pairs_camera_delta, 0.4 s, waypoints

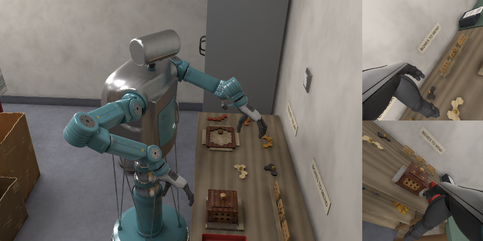R -15 307 1457, 0 85 53, 93 19 -30, 96, tips 15 -12 123, 21 106 124, 4 106 125. L 304 53 1612, 0 85 53, -92 -21 33, 83, tips 15 4 124, 24 -93 126, 6 -97 125. Base. Camera 1136, 0 -85 -53

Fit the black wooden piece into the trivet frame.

R: position x=+0 y=+0 z=+0 | L: position x=+68 y=+50 z=+47 rotation rx=-0.1 ry=+7.3 rz=+5.1 grip=-36 thumb thumb_x=+0 thumb_y=-21 thumb_z=+0 index index_x=+0 index_y=+18 index_z=+0 middle middle_x=+0 middle_y=+19 middle_z=+0 | base forward=+0 left=+0 turn_left=+0.0
